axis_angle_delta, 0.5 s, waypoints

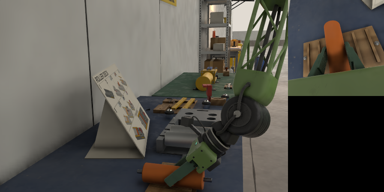R 962 68 28, 55 -47 -69, -65 -76 0, 49. Base. Camera 1278 673 384, -37 -90 -21, -92 39 -3

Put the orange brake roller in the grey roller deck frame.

position: -0.1 -0.1 1.5; gripper: 4.1
base: 0.0 0.0 0.0
